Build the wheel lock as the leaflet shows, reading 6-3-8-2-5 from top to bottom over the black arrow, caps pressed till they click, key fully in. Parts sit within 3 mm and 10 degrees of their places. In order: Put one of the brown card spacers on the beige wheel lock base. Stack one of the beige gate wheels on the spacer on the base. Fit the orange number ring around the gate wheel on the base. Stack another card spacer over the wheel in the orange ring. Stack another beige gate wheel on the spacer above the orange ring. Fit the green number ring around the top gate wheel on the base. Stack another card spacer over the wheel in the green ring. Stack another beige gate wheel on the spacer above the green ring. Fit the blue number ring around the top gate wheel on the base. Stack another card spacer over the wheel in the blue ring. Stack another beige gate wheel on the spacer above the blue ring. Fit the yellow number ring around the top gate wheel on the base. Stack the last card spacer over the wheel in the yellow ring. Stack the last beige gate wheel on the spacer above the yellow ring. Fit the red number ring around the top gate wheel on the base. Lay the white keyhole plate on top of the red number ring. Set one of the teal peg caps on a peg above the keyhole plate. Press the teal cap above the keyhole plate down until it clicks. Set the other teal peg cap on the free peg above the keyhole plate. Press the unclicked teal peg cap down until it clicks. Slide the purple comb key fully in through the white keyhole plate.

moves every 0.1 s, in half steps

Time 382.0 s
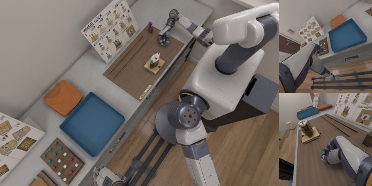C571 R540755440515566427402500480004t516534624i516560625m506544567r490541560l479541554e604712419 L461683223500600500592500460096t515512623i521394624m504394625r487393622l472396602e557664196

R500500500
hold
hold
hold
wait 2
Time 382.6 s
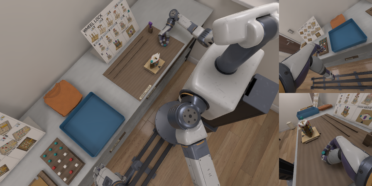C571 R540755440515566427402501480004t516534624i516560625m506544567r490541560l479541554e604712419 L461683223500600500592500460096t515512623i521394624m504394625r487393622l472396602e557664196

Rt500502500i500498500
Rt501500500i500499500
Rt500498500i500502500
Rt500496500i500504500
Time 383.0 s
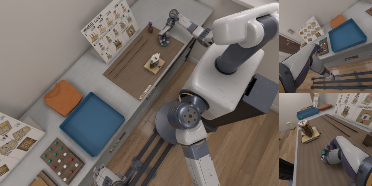C571 R540755440515566427402501480006t516532624i516562626m506544567r490541560l479541554e604712419 L461683223500600500592500460096t515512623i521394624m504394625r487393622l472396602e557664196

Rt500492500i500508500m500500502r500500502l500499501
Rt499493500i499507500r500499503l500499502
Rm500500502r500498503
Rm500500502r500499503l500500502
Rt499498500m500500502
